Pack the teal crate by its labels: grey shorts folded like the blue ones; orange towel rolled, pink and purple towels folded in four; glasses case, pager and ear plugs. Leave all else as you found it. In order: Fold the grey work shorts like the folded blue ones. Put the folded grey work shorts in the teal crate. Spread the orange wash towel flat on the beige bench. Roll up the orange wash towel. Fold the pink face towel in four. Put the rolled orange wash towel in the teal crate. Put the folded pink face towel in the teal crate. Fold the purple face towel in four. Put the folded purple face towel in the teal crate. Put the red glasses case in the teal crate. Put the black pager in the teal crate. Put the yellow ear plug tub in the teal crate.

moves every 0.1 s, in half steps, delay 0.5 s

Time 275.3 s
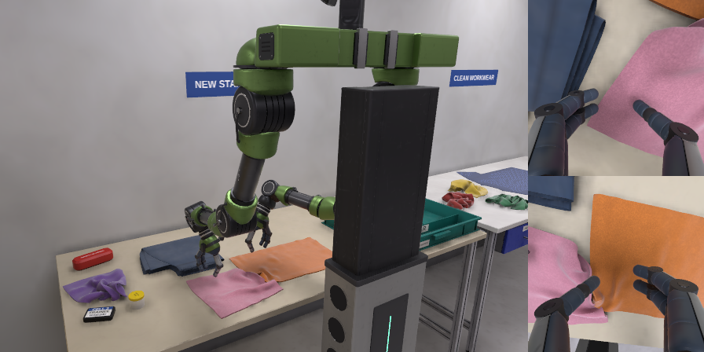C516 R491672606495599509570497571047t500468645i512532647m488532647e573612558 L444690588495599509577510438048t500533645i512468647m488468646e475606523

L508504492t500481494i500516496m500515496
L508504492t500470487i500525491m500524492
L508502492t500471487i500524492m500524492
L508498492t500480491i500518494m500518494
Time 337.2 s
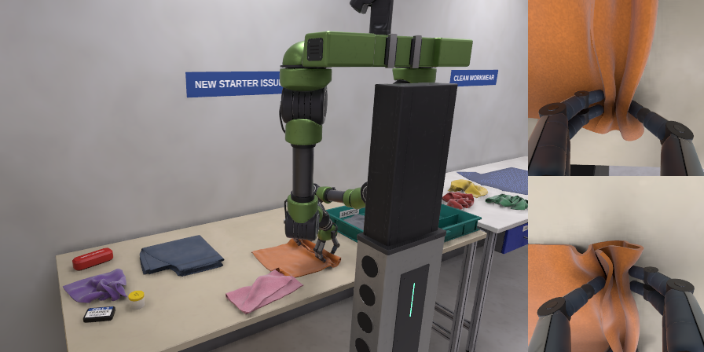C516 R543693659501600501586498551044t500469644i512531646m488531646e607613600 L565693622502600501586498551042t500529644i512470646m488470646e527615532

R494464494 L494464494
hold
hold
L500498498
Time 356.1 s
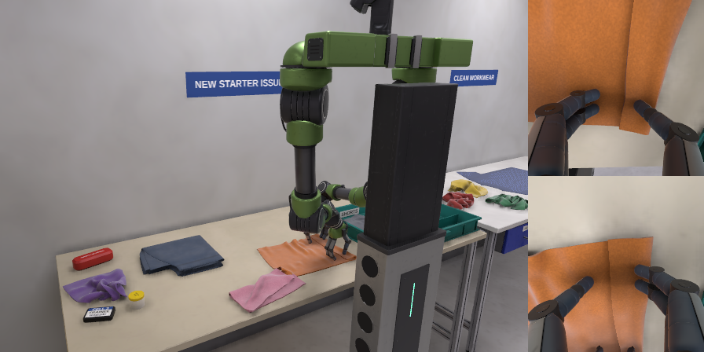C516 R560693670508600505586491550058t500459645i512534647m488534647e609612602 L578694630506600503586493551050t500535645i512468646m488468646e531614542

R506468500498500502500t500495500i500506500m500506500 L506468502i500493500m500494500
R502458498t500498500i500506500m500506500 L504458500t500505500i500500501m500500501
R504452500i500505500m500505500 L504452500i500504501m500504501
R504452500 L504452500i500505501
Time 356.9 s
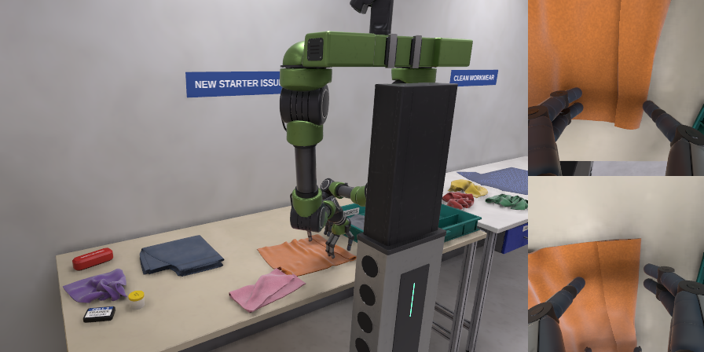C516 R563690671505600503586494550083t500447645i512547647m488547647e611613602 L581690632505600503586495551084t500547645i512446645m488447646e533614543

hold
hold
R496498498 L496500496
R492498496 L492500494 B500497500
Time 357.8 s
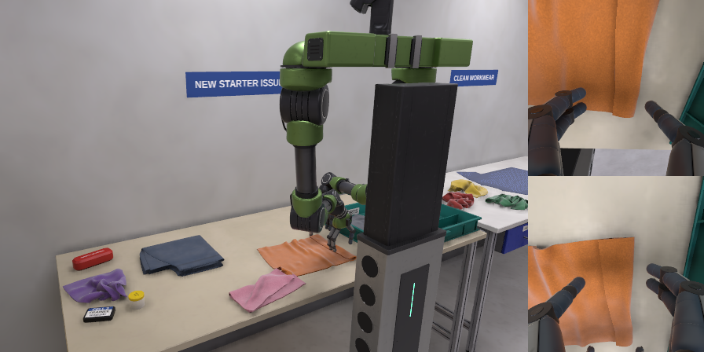C516 R564683671505600503586494551085t500448645i512550647m488550647e611613601 L582683632505600503586495551082t500550645i512451646m488451646e532614542

R469500479 L469500479 B500486500
R467500479 L467500479 B500485500
R467500477 L465500477 B500485500
R465498477 L465500477 B500485500
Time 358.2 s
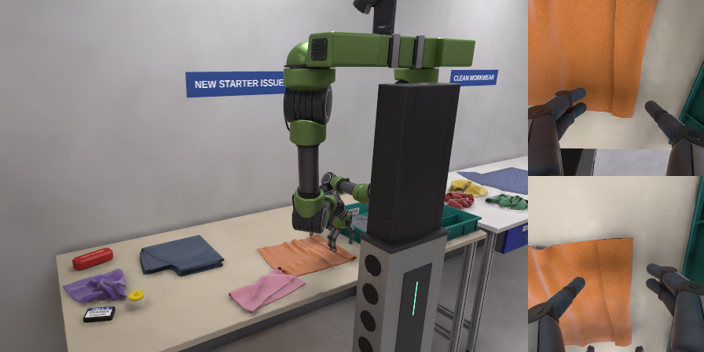C516 R564683672505600503586494551085t500448645i512550647m488550647e614613602 L582683632505600503586495551082t500550645i512451646m488451646e534614542

R465498477 L465500477 B500485500
R465498477 L465498477 B500485500
R467498477 L467498479 B500486500
R469498479 L469498481 B500487500
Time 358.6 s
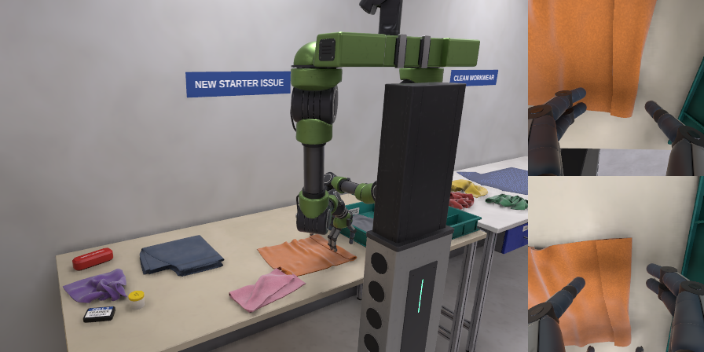C516 R565683672505600503586494551085t500448645i512550647m488550647e618613605 L583683633505600503586494551082t500550645i512451646m488451646e537615541

R473498481 L473500481 B500489500
R477500483 L477500483 B500491500
R480500485 L480500485 B500493500
R484498489 L484500487 B500494500
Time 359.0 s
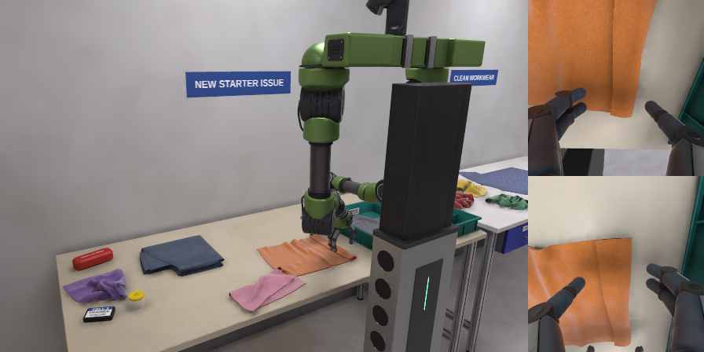C516 R565683672505600503586494551085t500448645i512550647m488550647e624613608 L583683633505600503586494551082t500550645i512451646m488451646e542615540

R488498492 L488498492
hold
hold
hold
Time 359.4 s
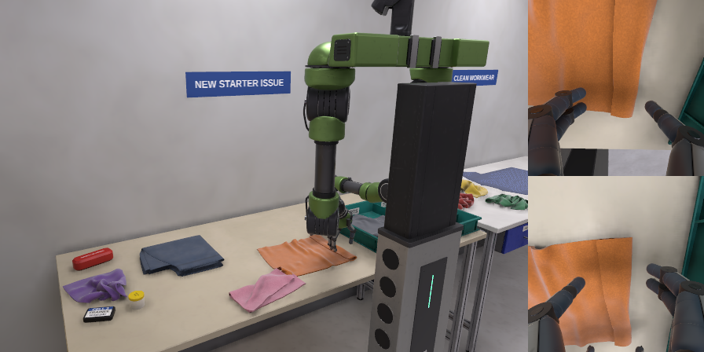C516 R564684672505600503586494551085t500448645i512550647m488550647e626613610 L582683632505600503586495551082t500550645i512451646m488451646e545616539

hold
hold
hold
R506504502498500504500t500506501i500495500m500495500 L510504502498500506500t500495500i500505500m500505500
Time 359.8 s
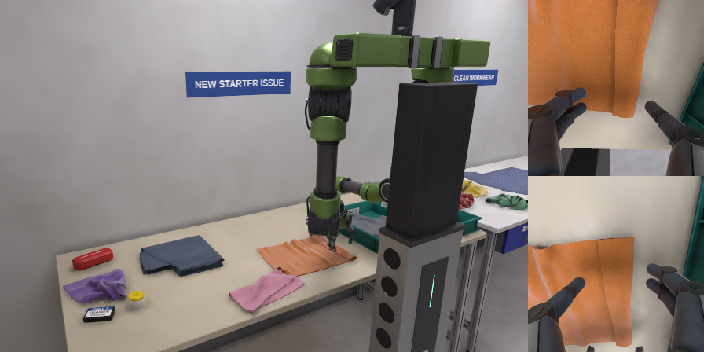C516 R564683671505600503586494551085t500448645i512550647m488550647e627613610 L582683632505600503586495551082t500550645i512451646m488451646e545616538

R512508504496500510500t500511501i500491500m500491500 L516510509494500510500t500490500i500510500m500510500
R516514507494500512500t500505500i500497500m500497500 L524514513492500514500t500495500i500504500m500504500
R518516507494500514500t500514499i500490500m500490500 L526516513489500516500t500486499i500511500m500511500
R518516507492500514500t500505500i500494500m500494500 L528516513489500518500t500495500i500505500m500505500
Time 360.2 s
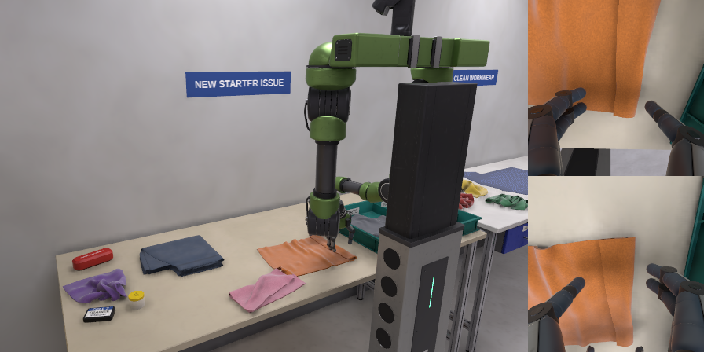C516 R563683671505600503586494551085t500448645i512550647m488550647e627613610 L581683632505600503586495551082t500550645i512451646m488451646e545616538

R518514507492500514500t500511500i500488500m500488500 L526516513489500518500t500492500i500508500m500508500
R518516509492500514500t500510500i500488500m500488500 L526516513491500518500t500496501i500511500m500510500
R516514509494500514500t500507499i500495499m500495499 L524514513491500516500t500495500i500505500m500505500
R512510504t500518495i500487497m500487497 L518510507494500512500t500495500i500505500m500505500
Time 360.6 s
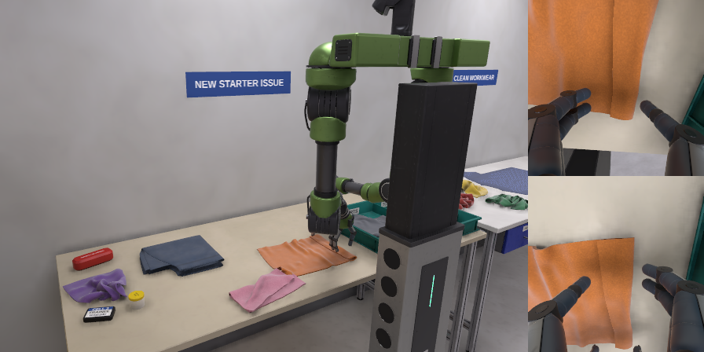C516 R565685672500600500586500551069t500457645i512543647m488543647e628613611 L584685634498600499586502551065t500541645i512458646m488459646e547615543

Rt500502500i500498500m500498500 L510504504t500496499i500503499m500503499
Rt500512497i500489498m500489498 Lt500486497i500512498m500512498
Rt500494502i500502501m500502501 Lt500496500i500503500m500503500
Rt500495502i500502501m500502501 Lt500488497i500510498m500510498
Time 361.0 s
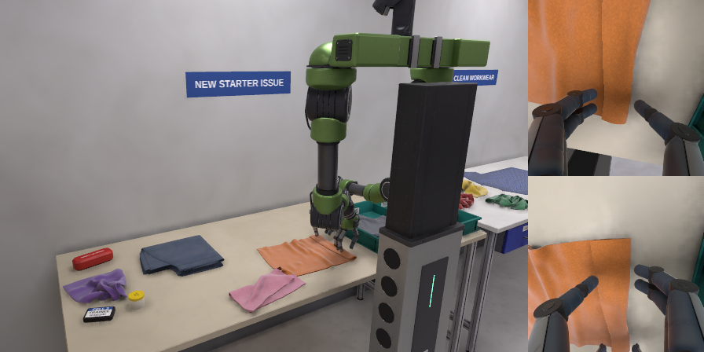C516 R568688674493600496586508550046t500468645i512532647m488532647e628613612 L588688635489599494585512550048t500533645i512468647m488468647e549615549

Lt500506502i500496501m500496501
R500506498i500501501m500501501 L500506498t500506502i500497501m500497501
R500518498 L500518498
R500528498498500502500t500501500 L500526498500500502500
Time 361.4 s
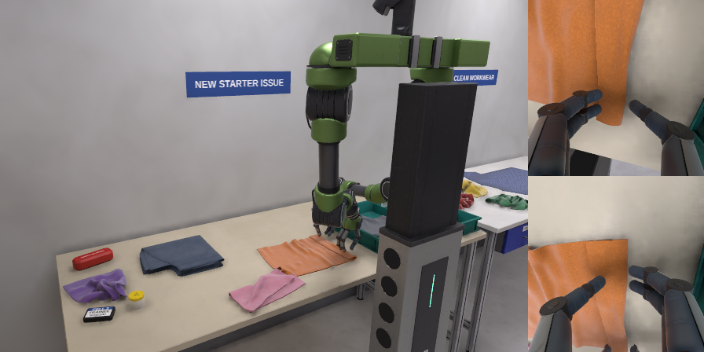C516 R569689674490599494586512550027t500479643i512523645m488523645e629613612 L589689636485599491585517550030t500523644i512476645m488476645e552614554

R498530498 L498530496498500504500
R498524498498500504500t500502500i500498500m500498500 L498524496498500504500t500497499i500501500m500501500
R496514496498500504500t500506499i500495499m500495499 L496514496498500506500t500493498i500504499m500504499
R494506494498500504500t500505500i500495500m500494500 L494506496496500508500t500495500i500505500m500505500
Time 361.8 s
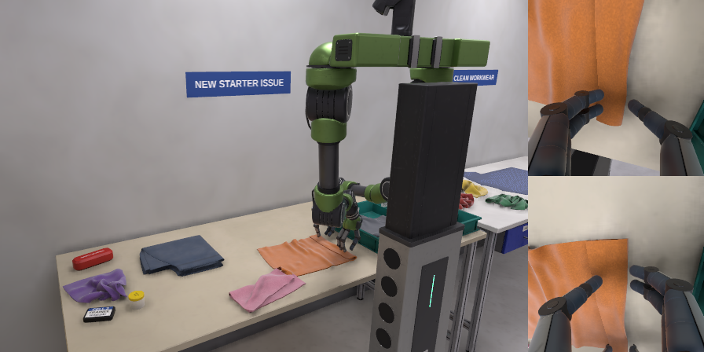C516 R569689674490599494586512550038t500472646i512527647m488527647e629613612 L589689636485599491585517550035t500527645i512475646m488474646e552614554

R494502494498500504500t500501500i500499500m500499500 L492504494496500508500
R492502494t500505499i500497500m500497500 L492502494496500508500t500498501i500504500m500504500
R492500494500500500500t500510497i500492498m500493498 L490502492t500500501i500501500m500501500
R490500492504500494500t500513495i500490497m500490497 L490502490498500500500t500496499i500503499m500503499
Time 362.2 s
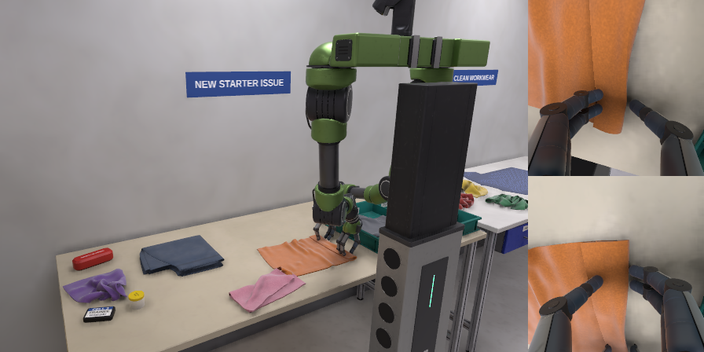C516 R568694674488599493585514550035t500474646i512526647m488526647e628612614 L589694636484598490585519550035t500526645i512474646m488474646e552613555

R490498492506500488500t500511496i500491497m500491497 L488500490502500496500t500491497i500507498m500507498
R490496492509500484500t500507498i500494499m500493499 L488498490504500492500t500488495i500510497m500510497
R492494494511500484500m500495499 L490496492508500488500t500491497
R494494494508500486500t500505499i500495499m500495499 L492496494506500490500t500494498i500506499m500506499
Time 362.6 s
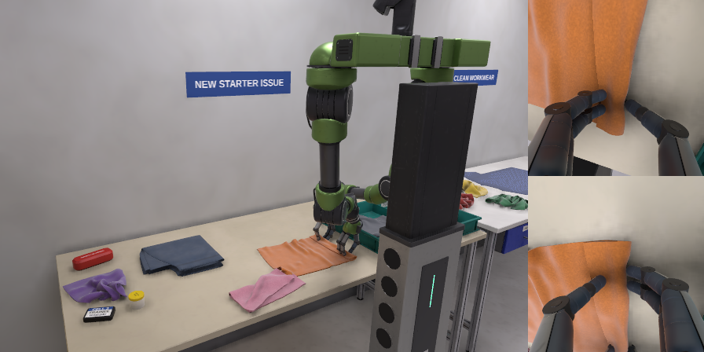C516 R567694673487599492585516550023t500481644i512520646m488520646e628612615 L588694636480597489584523550024t500521645i512479646m488479646e553613557

R496496496t500506499i500494499m500494499 L496498494504500492500t500495499i500505499
R498498496504500496500 L498498498m500504499
Rt500506498i500494498m500494498 Lt500495499i500505499m500504499
Rt500507498i500493498m500493498
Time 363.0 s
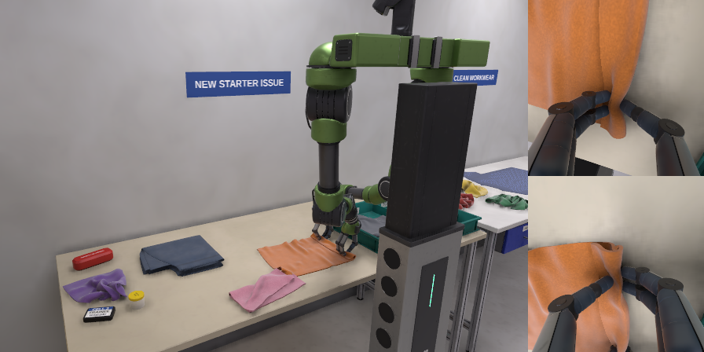C516 R566694673493600495586509551009t500488642i512514644m488514645e627612614 L587694635482598490584520550009t500512642i512486644m488486644e552614554

Li500506499m500504499
Lt500495499m500505499
Rt500508497i500493498m500493498
Lt500494498i500506498m500506498
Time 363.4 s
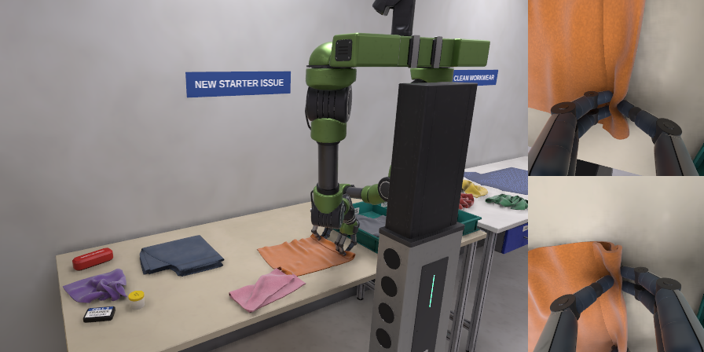C516 R566694672497600499586503551008t500489643i512514645m488513645e627612613 L586693635486599492585516550005t500510642i512487644m488489644e550614552

Rm500492497
Ri500492497 Lt500493497
Li500506498
R500498498 Lm500507498
R498492498500500498500 L500494496504500492500t500494498
R496486498 L498488496509500484500
R496482498502500496500 L496482494513500480500
R494480496504500494500 L494480494515500476500t500493497i500507498
R490480492509500484500 L492480492517500473500
R486478490515500474500 L488480492519500469500
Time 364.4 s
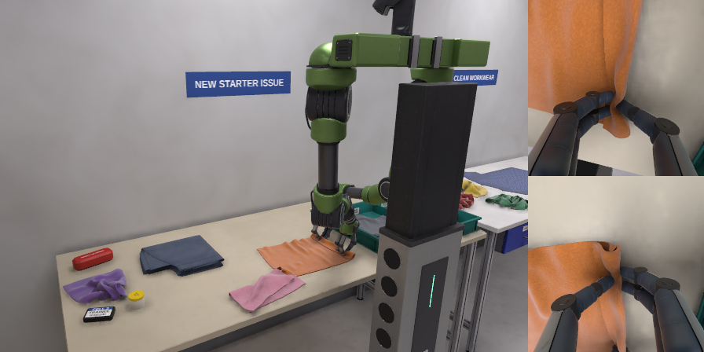C516 R566693672497600499586503551007t500489643i512513645m488513646e627612612 L586693635487599492585515550003t500509643i512489645m488489645e550614552

R482478489519500469500 L486478490521500465500
R480478487523500465500 L484478489523500463500
R478482487523500465500 L482484487523500463500
R476486485523500465500 L478488487523500465500
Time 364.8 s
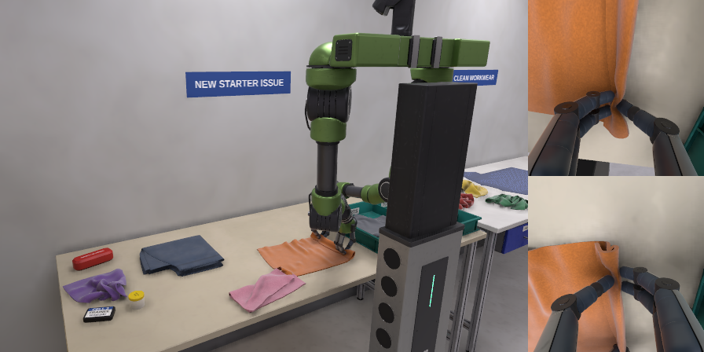C516 R565691672501600501586498551006t500489643i512513645m488512645e627613611 L586690634500600500586500551003t500509643i512490645m488489645e547615545

R476490485521500465500 L478492485521498465500m500507498
R475494483521500467500 L476496485521498467500t500492497
R475498483519500469500 L476500485519500469500
R475504483519500471500 L477506483519500471500
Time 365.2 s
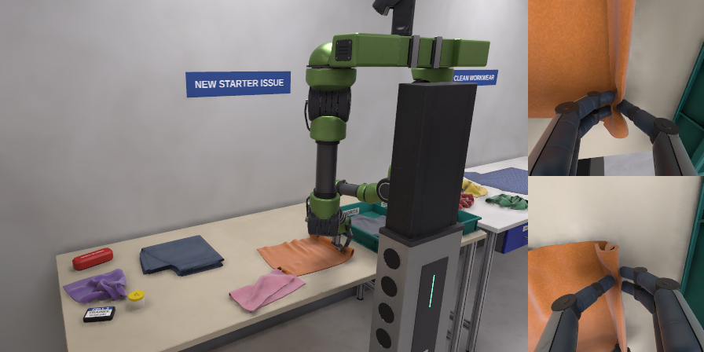C516 R563688671517598510584480550006t500489643i512513645m488512646e624613610 L584688633517598510585480549003t500509643i512490645m488489645e545616538

R475508483517500473500 L476510485517500473500i500506498m500507497
R475510483517500475500 L477512483517500473500t500491496
R476514485515500478500 L478514485513500476500
R478516485511500482500 L480516487511500480500
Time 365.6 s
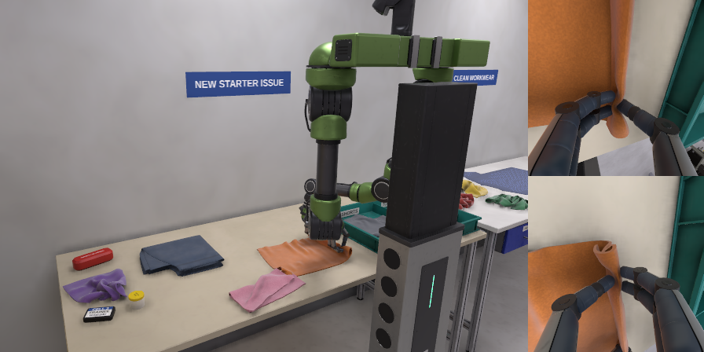C516 R559687668538590522577456546006t500490643i512513645m488512646e617611611 L581686631538590522577456546002t500510644i512491645m488490645e545615529

R480518485509500484500 L482518487509500484500
R482516487508500488500 L484518489508500488500
R486510492506500492500 L490512492506498492500
R492506494
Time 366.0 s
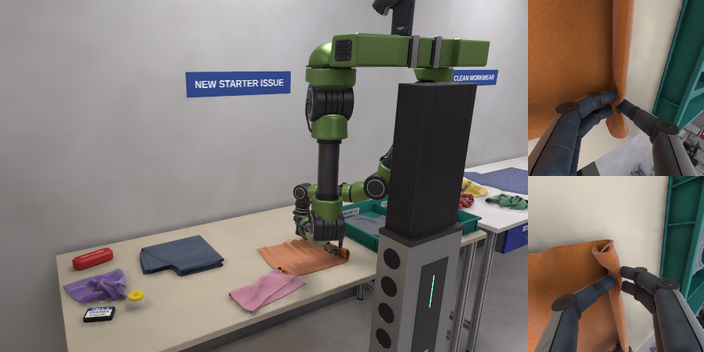C516 R555688666551581530570441541006t500490643i512513645m488513646e609608612 L577688629551581530570441541002t500510644i512491645m488490645e546615528

L500502496
R502500498
hold
hold
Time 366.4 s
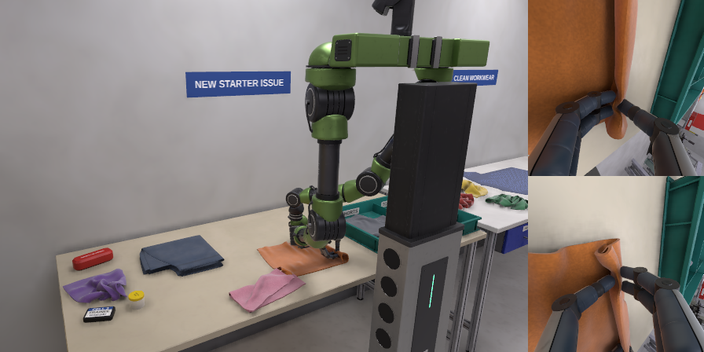C516 R552691664557575533565434538006t500490643i512513645m488513646e603606613 L574690628557575533565434538002t500510644i512491645m488490645e546615530

hold
hold
R502498500 L504498500
hold
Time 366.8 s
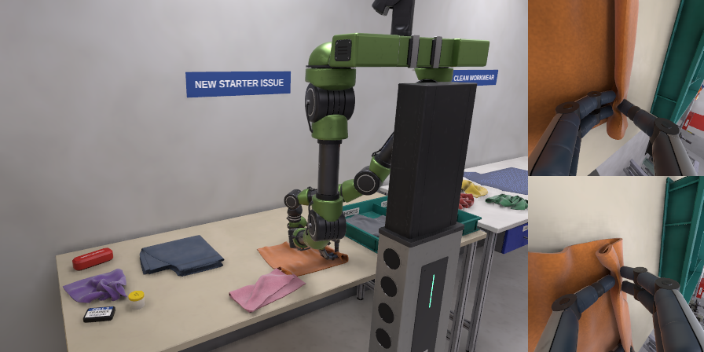C516 R552691664557574534564433538006t500490643i512513645m488513646e601605613 L574691627557574534564433538002t500510644i512491645m488490645e546615530

hold
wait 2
R502498498496500506500 L500500498494502510500
R500498498492500512500 L500498498489502520500t500492497m500506498
R498498498489500518500 L500496496483500527500t500494498i500504499m500504499
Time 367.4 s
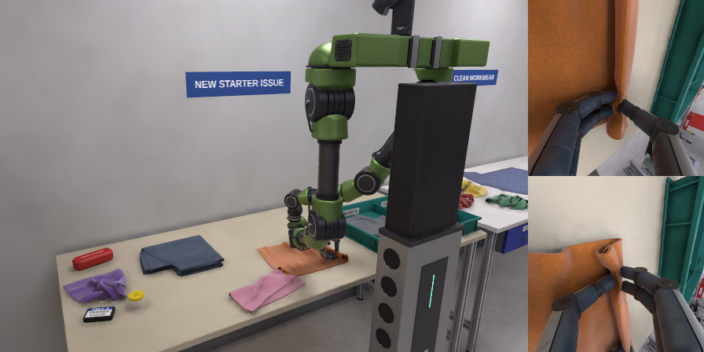C516 R552691664557575534564433538006t500490643i512513645m488513646e601605613 L574691627557574534564433538002t500510644i512491645m488490645e546615530

R498498496489500520500 L500496496483500529500i500503499
R498498496489500522500t500504499i500495499m500495499 L498496496481500531500t500497499i500501500m500502500
R498498496487500522500t500497501i500501500m500501500 L498496498483500531500t500503500i500497500m500497500
R494496496487500522500t500493502i500504501m500504501 L496496498483498529500t500507501i500494501m500494501
R494496496485500524500t500491502i500506501m500506501 L494494496485498528500t500507502i500494501
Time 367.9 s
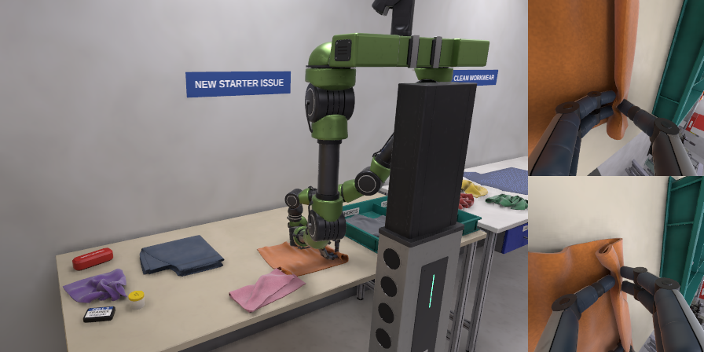C516 R551691664555577532567437539006t500490643i512513645m488513646e604606613 L574691627553579531568439540002t500510644i512491645m488490645e546615529

R494496496485500526500t500492502i500506501m500507501 L492494496485500526500t500508502i500493501m500494501
R492494494485500526500m500505500 L492494494487500524500t500506500m500495500
R492494494485500526500t500497500i500503500 L492496494487500524500t500504500i500496500m500495500
R490494492485500526500t500497500i500503500m500503500 L490496492487500522500t500502500i500497500
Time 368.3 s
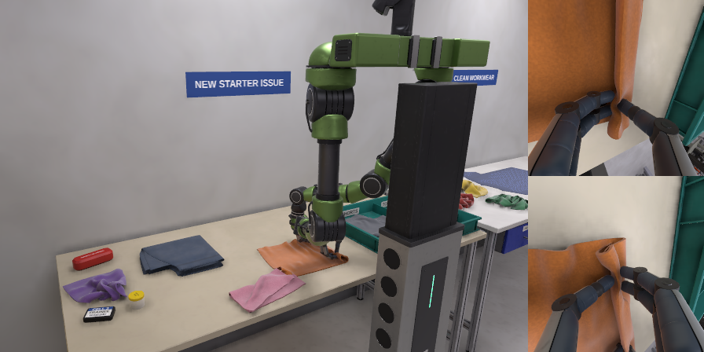C516 R551691663545585527574448543009t500487644i512514646m488513646e609608612 L573691627538590522577456545007t500512644i512488646m488488646e545615527

R490496492487500524500i500503500 L490496492487500520500t500503500i500497500m500496500
R488498490487500524500t500497500i500504500m500503500 L488496492487500520500t500504500i500496500m500496500
R484498489485500524500t500496500i500504500m500504500 L484498489487500522500t500505500i500495500m500496500
R478496487485500526500 L478498485487500522500m500497500
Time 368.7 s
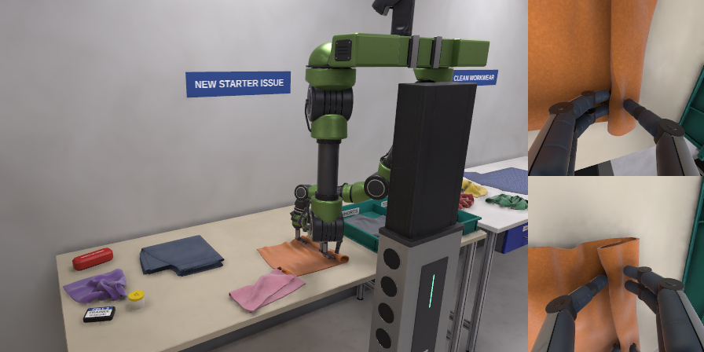C516 R549691662533592519580462547024t500479646i512520647m488520647e613610611 L572691626525596515582471549022t500520646i512481647m488482647e545615527

R477496483485500524500t500497500i500503500m500504500 L475496483489500520500t500503500i500496500m500497500
R477494483487500522500t500497500i500503500m500503500 L473494483489500518500t500503500i500497500m500496500
R477486483489500518500t500497500i500504500m500504500 L477486483491500516500t500504500i500496500m500496500
R480478485491500516500 L480478485494500514500m500496500
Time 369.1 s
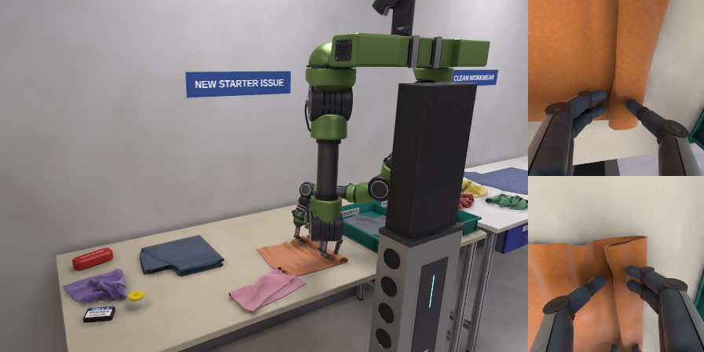C516 R547690661522597513583475549029t500476646i512523647m488522647e616610611 L570690625515598509585482550029t500523646i512478647m488478647e544615528

R488472490t500497500i500503500m500503500 L488474490t500503500i500497500
R496470496i500503500m500503500 L494470494t500503500i500497500m500497500
R500468498m500502500 L500470498t500502500i500498500
R502470500 L502470500
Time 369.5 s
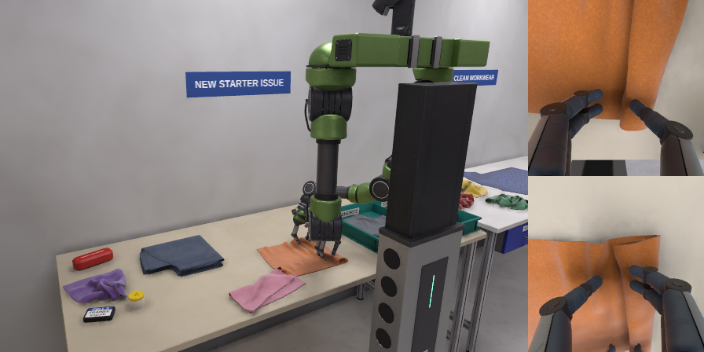C516 R543690659509599505586490551038t500472646i512527647m488527647e617611611 L566690622504600502586495551037t500528646i512473647m488474647e544615528

R502478500 L504478500
hold
hold
hold
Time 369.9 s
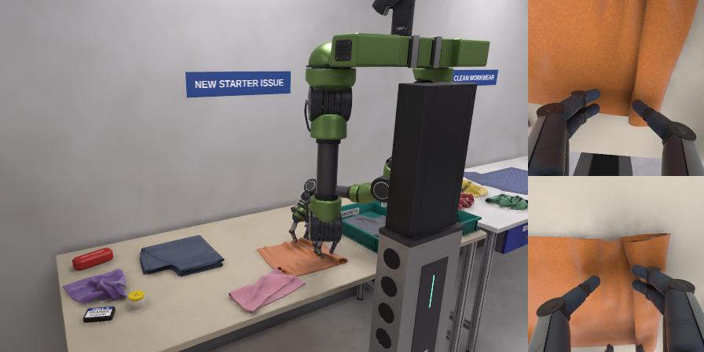C516 R540686657502600501586497551044t500469646i512530647m488530647e618611610 L563686620499600500586501551045t500532646i512470647m488470647e544615527

hold
R520502511498500506500t500498500i500501500m500501500 L520502511496500504500
R539506521494500510500t500497500i500502500m500502500 L539506523494500510500
R555508530492500514500 L555508532492500514500
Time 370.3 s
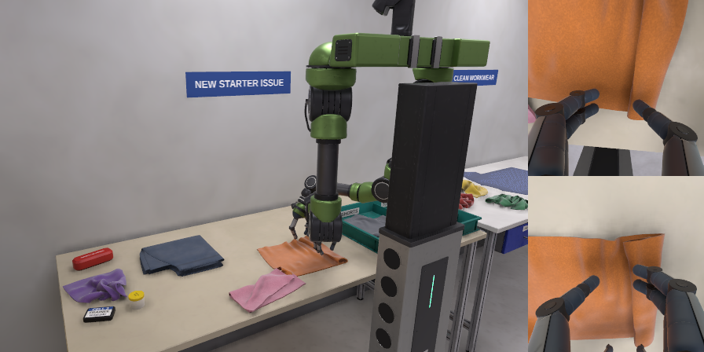C516 R540683657502600501586498551046t500468646i512531647m488531647e619611610 L563683621498600500586502551047t500532646i512469647m488469647e544615526

R561508534491500516500t500497500i500503500m500503500 L561508534491500516500
R563508534491500516500 L563508534491500516500
R559508532492500514500 L561508532492500514500
R543506521494500510500 L543506523494500510500
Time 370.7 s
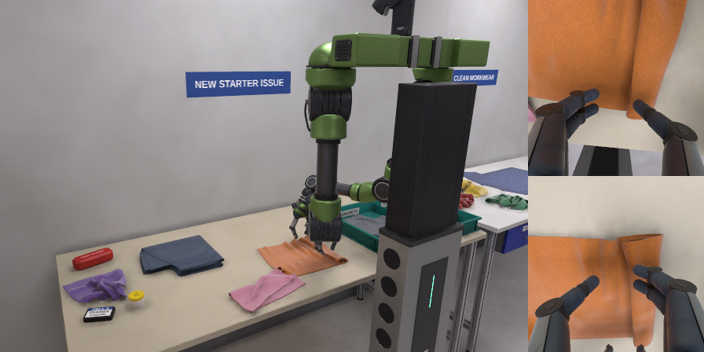C516 R542683658500600501586499551047t500467646i512532647m488532647e619612610 L564683621497600498586503551047t500532646i512469647m488469647e544615527

hold
L510500502
R502500500
hold
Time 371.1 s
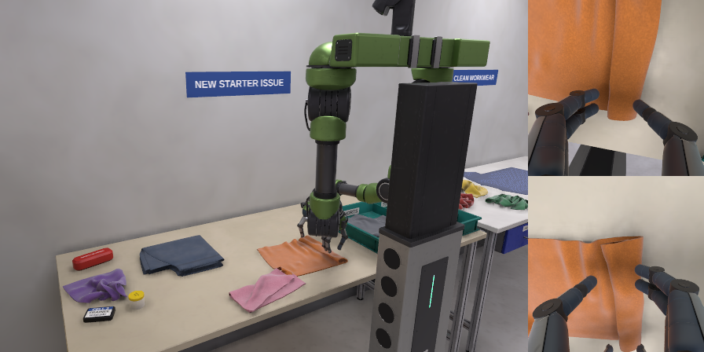C516 R552684664491599495586510551053t500464646i512535647m488534647e625613610 L575685628487599493585514550047t500533646i512469647m488468647e546616540

hold
R502510500496500508500 L500510500496500508500t500501500i500499500m500499500
R502520500491500516500 L502520500491500516500
R504528500487500522500 L504528502487500524500
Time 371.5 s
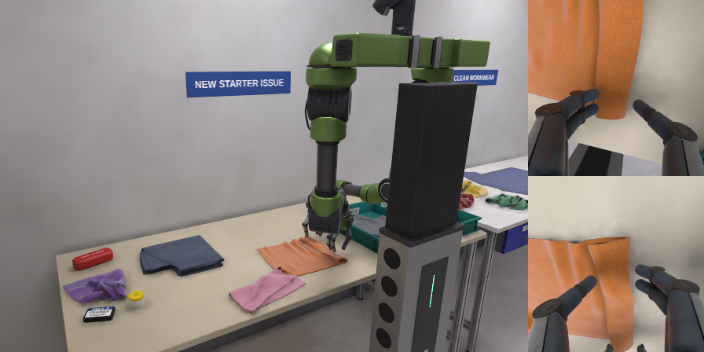C516 R555685666489599493585513550054t500464646i512535647m488534647e626613610 L578685629485598491585517550047t500533646i512469647m488468647e547615543

R504530500487500522500t500502500i500499500m500499500 L504532502487500524500t500499500i500501500m500501500
R504532500491500516500 L502532500489500518500
R500530498t500505500i500495500m500496500 L500530496494500512500t500495500i500505500m500504500
R496522496t500505500i500495500m500495500 L498522496t500497499i500503499m500502499
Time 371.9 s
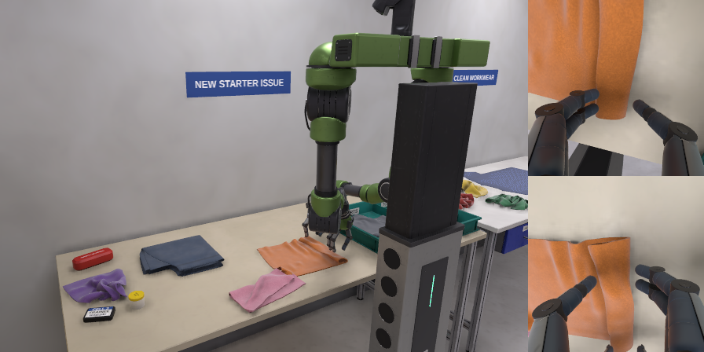C516 R555686666487599492585515550054t500464646i512535647m488534647e626613611 L578686629483598490585519550048t500533646i512468647m488468647e547615544

R492514492500500500500t500504499i500497499m500497499 L494514494t500493498i500505499m500505499
R490506490t500508498i500494499m500494499 L490508492t500496500i500505500m500505500
R488504490t500506500i500495500m500493500 L490506492t500497501
R488502492502500496500m500496501 L490502492t500498501i500504500m500504500
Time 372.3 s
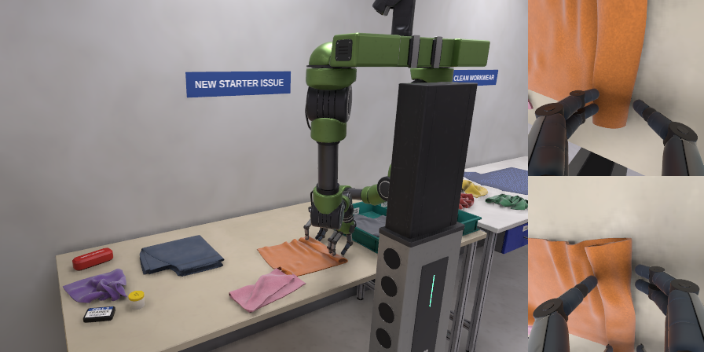C516 R555691666476596486583528549050t500466646i512533647m488533647e626612614 L578691630471594483581533548045t500532646i512470647m488469647e550614551

R488498492504500494500t500504501i500493501m500493501 L488502492500500498500t500497501i500505500m500504500
R488496492506500488500t500505500i500491500m500496500 L488500490502500494500t500496500i500505500m500504500
R488494490508500486500t500506500i500495500m500495500 L488496490506500490500t500496500i500505500m500504500
R490494492508500488500t500506500i500495500m500494500 L492496492t500496500i500505500m500504500
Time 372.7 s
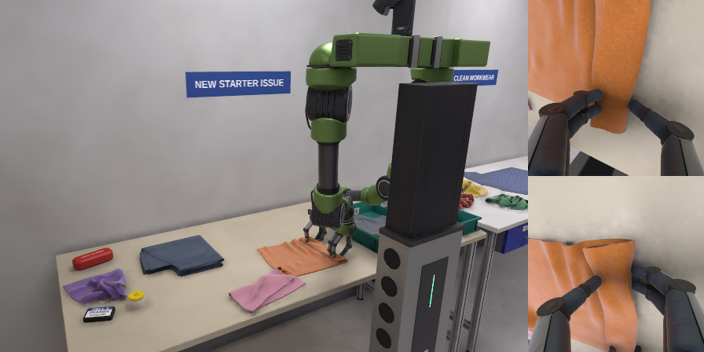C516 R554693665476596486583528549036t500474645i512527646m488527646e625612615 L577693629470594483581534548033t500525645i512475646m488474646e550614551

Rt500504500 Lm500504500
Rt500505498i500496499m500496499 Lt500501500i500501500m500501500
Rt500509497i500492498m500494498 Lt500496499i500503499m500502500
Rt500512496i500490497m500492497 Lt500492497i500506498m500505499
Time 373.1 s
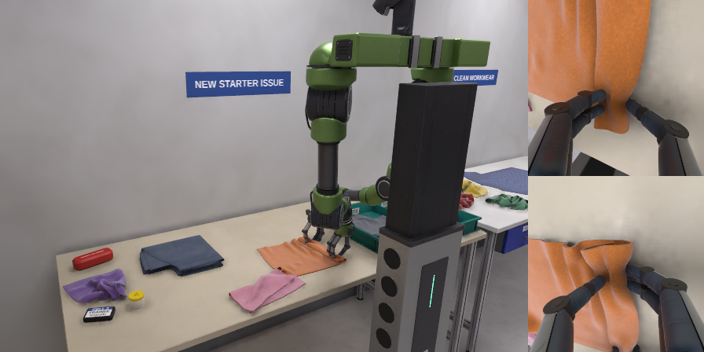C516 R552693665480597488584523550026t500478646i512520647m488522647e625612614 L576693628472595483581532548026t500521645i512479647m488478646e549614550

Rt500509497 Lt500489496i500508497m500507498
Rt500507497i500494498m500494498 Li500507498m500507498
Lt500495499i500506499
Rt500506498 Lm500503499
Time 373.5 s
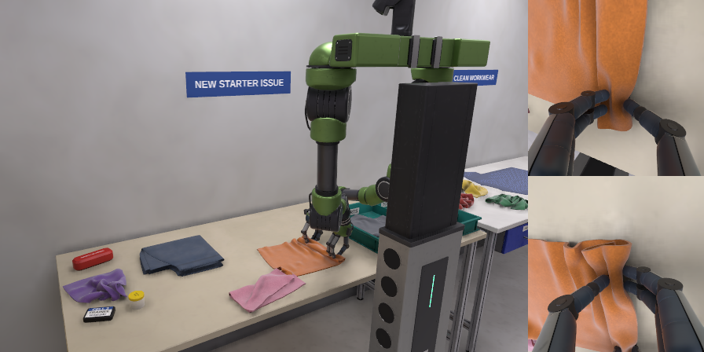C516 R552693664484598491585518550014t500485644i512515646m488516646e624612613 L575693628475596485582529549020t500519645i512483646m488481646e548615547

Lt500496499i500504499m500503499
Li500505499m500504500
Lt500495499
hold
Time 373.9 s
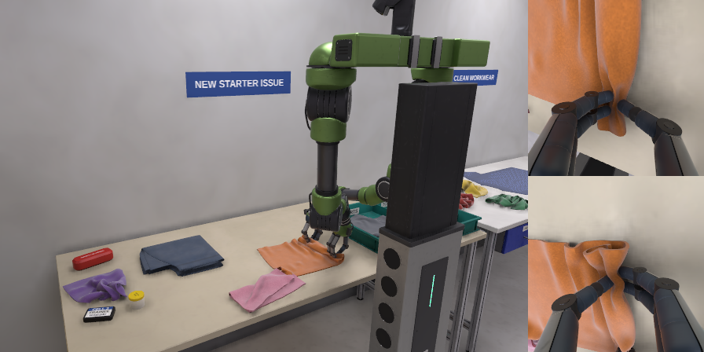C516 R552693664484598491585518550006t500489643i512512645m488513645e624612613 L575693628475596485582529549005t500510642i512489645m488487644e548615547

Li500505498
L498500498t500494498i500506498m500504498
L498502498m500505498
R498500498
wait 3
R500492498502500498500 L498494496504500492500
R498488496502500496500 L496488496509500484500
R498484496502500494500 L494484494513500478500
R496482496504500492500 L494482494515500476500
R494480494508500486500m500495499 L492480494515500474500
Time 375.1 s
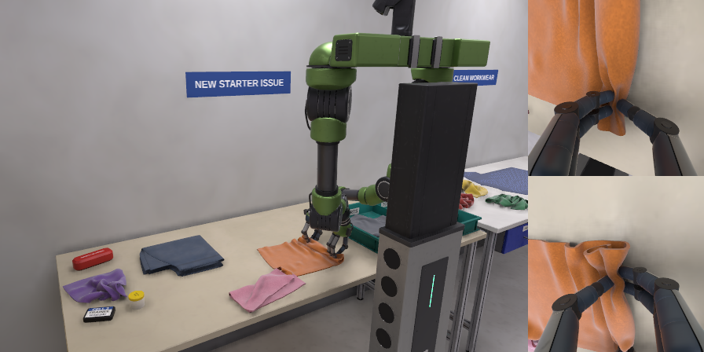C516 R551693664484598491585518550006t500490643i512512645m488513645e624612613 L575693628475596486582529549004t500510643i512489645m488489645e548615547

R490478492515500478500 L488480490517500473500i500506498
R486480490517500473500i500494499 L486480490519500471500
R484480489519502469500i500494498 L484482487519500469500i500506498
R482482489519502469500t500506498m500495498 L480484487519500469500t500493497
